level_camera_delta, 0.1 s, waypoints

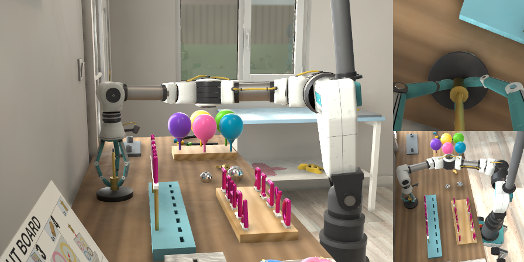R -270 446 1447, 1 100 0, -6 0 -100, 21, tips 0 -16 198, 16 7 199, -15 10 199. Base. Camera 493, 0 19 98, 100 0 0

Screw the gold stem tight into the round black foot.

R500500500501574500486t500513496i478494492m519486491 B500499500
